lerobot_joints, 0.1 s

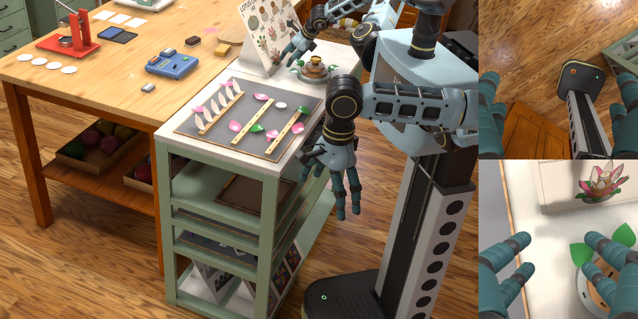R joints 53 144 -98 115 -100 25 -55, 139 -685 970, 26 -44 -86, -78 -62 8, 52, tips 19 -34 132, 19 34 131, -19 34 131, -19 -34 131. L joints -15 128 26 99 -53 90 -53, 431 349 1190, 0 0 -100, 24 -97 0, 112, tips 19 66 131, 19 -66 131, -19 -66 131, -19 66 131. Torso joints 736. Base. Camera 855 1163 1918, -22 -78 -59, -97 25 3
{"right_j1.pos": 53.5, "right_j2.pos": 143.9, "right_j3.pos": -98.4, "right_j4.pos": 115.4, "right_j5.pos": -99.5, "right_j6.pos": 24.8, "right_j7.pos": -54.8, "right_grip.pos": 47, "right_thumb_x.pos": 18.7, "right_thumb_y.pos": -34.5, "right_thumb_z.pos": 131.5, "right_index_x.pos": 18.6, "right_index_y.pos": 33.7, "right_index_z.pos": 131.2, "right_middle_x.pos": -18.6, "right_middle_y.pos": 33.9, "right_middle_z.pos": 130.9, "right_ring_x.pos": -18.6, "right_ring_y.pos": -34.2, "right_ring_z.pos": 131.2, "left_j1.pos": -14.7, "left_j2.pos": 128.0, "left_j3.pos": 25.6, "left_j4.pos": 98.7, "left_j5.pos": -52.8, "left_j6.pos": 90.4, "left_j7.pos": -53.4, "left_grip.pos": 100, "left_thumb_x.pos": 18.6, "left_thumb_y.pos": 66.1, "left_thumb_z.pos": 131.0, "left_index_x.pos": 18.6, "left_index_y.pos": -66.1, "left_index_z.pos": 131.0, "left_middle_x.pos": -18.6, "left_middle_y.pos": -66.1, "left_middle_z.pos": 131.0, "left_ring_x.pos": -18.6, "left_ring_y.pos": 66.1, "left_ring_z.pos": 131.0, "t1.pos": 736.5, "forward.pos": 0.0, "left.pos": 0.0, "turn_left.pos": 0.0}

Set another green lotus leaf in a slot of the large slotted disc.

{"right_j1.pos": 50.5, "right_j2.pos": 142.6, "right_j3.pos": -91.5, "right_j4.pos": 125.1, "right_j5.pos": -102.8, "right_j6.pos": 31.4, "right_j7.pos": -51.5, "right_grip.pos": 47, "right_thumb_x.pos": 18.7, "right_thumb_y.pos": -34.7, "right_thumb_z.pos": 131.5, "right_index_x.pos": 18.6, "right_index_y.pos": 33.9, "right_index_z.pos": 131.2, "right_middle_x.pos": -18.6, "right_middle_y.pos": 34.7, "right_middle_z.pos": 130.9, "right_ring_x.pos": -18.6, "right_ring_y.pos": -33.8, "right_ring_z.pos": 131.5, "left_j1.pos": -14.8, "left_j2.pos": 127.9, "left_j3.pos": 25.5, "left_j4.pos": 98.7, "left_j5.pos": -52.8, "left_j6.pos": 90.3, "left_j7.pos": -53.4, "left_grip.pos": 100, "left_thumb_x.pos": 18.6, "left_thumb_y.pos": 66.1, "left_thumb_z.pos": 131.0, "left_index_x.pos": 18.6, "left_index_y.pos": -66.1, "left_index_z.pos": 131.0, "left_middle_x.pos": -18.6, "left_middle_y.pos": -66.1, "left_middle_z.pos": 131.0, "left_ring_x.pos": -18.6, "left_ring_y.pos": 66.1, "left_ring_z.pos": 131.0, "t1.pos": 737.2, "forward.pos": -0.2, "left.pos": -0.1, "turn_left.pos": 0.0}
